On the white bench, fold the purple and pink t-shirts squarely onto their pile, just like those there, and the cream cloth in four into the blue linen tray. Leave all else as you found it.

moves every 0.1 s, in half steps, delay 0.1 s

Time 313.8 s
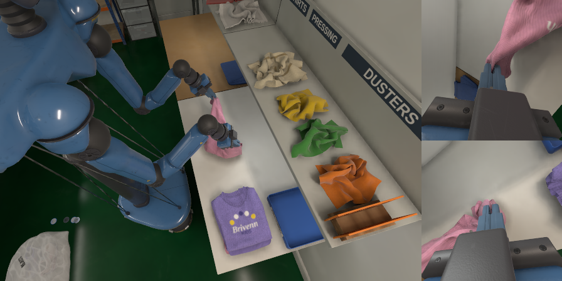C559 R520698362553584513492520402004e432698327 L496692429558581507421557477004e403699423

R503484488520526501500 L502492517503498497500
R503486488520526501500 L500492515501498496500
R503486488520528501500 L500492515500496498500
R501486488520528501500 L502494517502496499500
R501486486520528501500 L502494517
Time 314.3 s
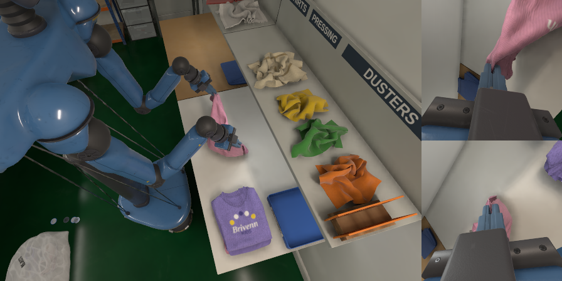C559 R521695359556582514469536412004e432698326 L496690433560580509423560477004e404699424

R503486486520526501500 L502492517501498496500
R503488488520526503500 L502492515501498496500
R503488488520528503500 L502494515
R503486488520528501500 L502492517502498499500
R503488488520526501500 L502492517503496497500
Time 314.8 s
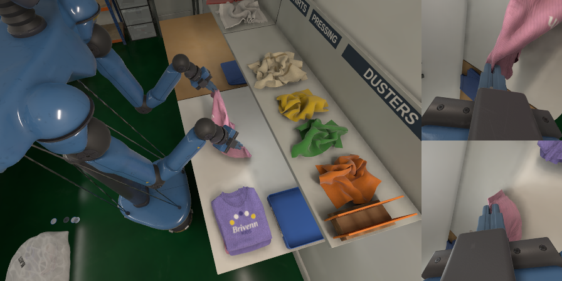C559 R522691355559580515446552434004e432698325 L497689438561579511425562476004e405699425

R503490488520526501500 L502494517
R502490490518526500500 L502496515501498496500
R502490490516522500500 L501494513
R502492492512516501500 L500496510
R501496494508512500500 L500498506500498498500
